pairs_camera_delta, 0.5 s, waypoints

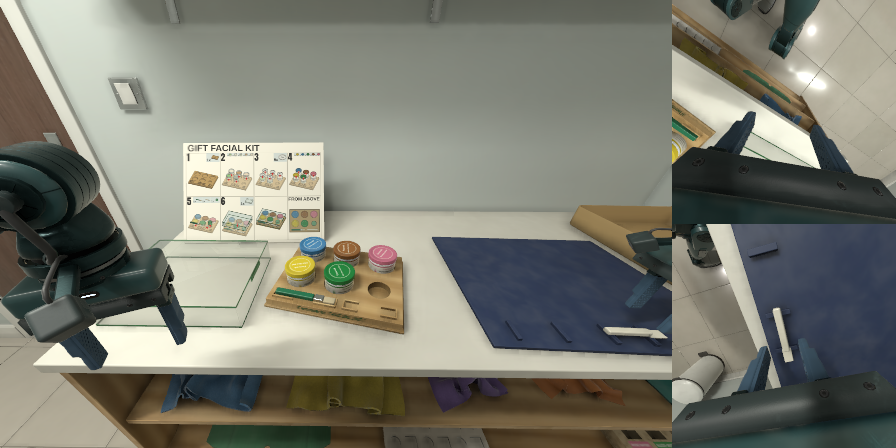R 542 153 400, 0 87 50, 4 -50 87, 40. L -246 150 293, -1 87 49, -93 18 -33, 77. Base. Camera 399, 0 -87 -49

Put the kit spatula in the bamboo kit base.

R: position x=+0 y=+35 z=+20 rotation rx=+0.0 ry=+0.7 rz=+0.1 | L: position x=+0 y=+0 z=+0 | base forward=+0 left=+0 turn_left=+0.0
